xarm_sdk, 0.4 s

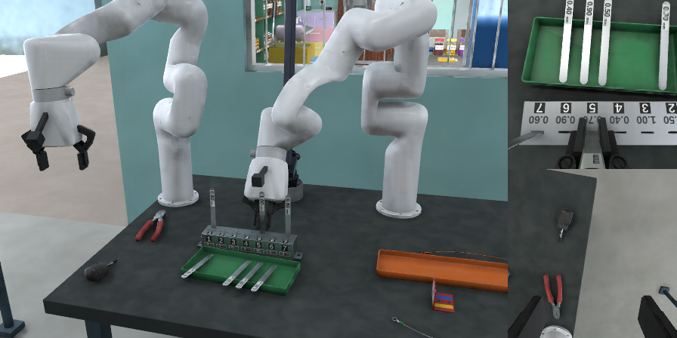R 440 -467 247, 4 5 -100, 4 -100 -4, 89. L 338 -22 81, 52 -6 -85, -12 -99 0, 12. Camera 1463 156 636, -92 -16 -35, -17 99 -2
right.set_servo_cartesian([439.7, -466.9, 246.5, -177.5, -2.6, 2.4])
right.set_gripper_position(850)
left.set_servo_cartesian([337.8, -22.1, 80.8, -179.9, -31.6, -6.7])
left.set_gripper_position(111)

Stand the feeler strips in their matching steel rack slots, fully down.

right.set_servo_cartesian([439.7, -467.0, 246.6, -177.5, -2.6, 2.4])
left.set_servo_cartesian([337.5, -22.1, 117.4, -179.9, -31.6, -6.7])
left.set_gripper_position(64)
